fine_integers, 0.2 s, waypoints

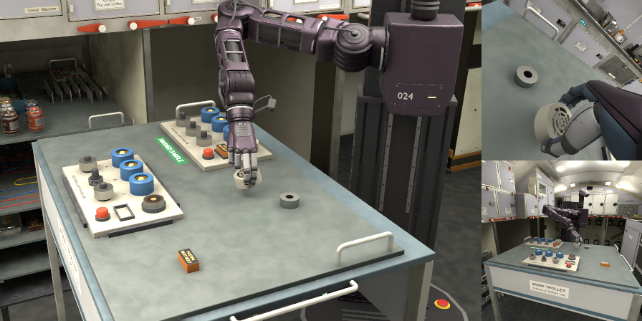R 348 -383 864, 0 1 -100, 97 24 0, 53, tips 13 6 105, 20 71 106, 5 72 105, -8 34 53, -18 33 48. Base. Camera 1550 -218 1438, -90 -14 -41, -15 99 0
34849,-38283,86409,-19290,-24728,-78,5265,1290,629,10483,1977,7107,10571,468,7201,10534,-833,3351,5312,-1759,3291,4762,0,0,0

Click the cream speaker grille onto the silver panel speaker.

41305,-47411,87409,-24290,-19922,6,3884,1291,2431,10282,1879,6143,10473,470,6230,10331,-818,3334,4875,-1770,3411,4329,37,23,2
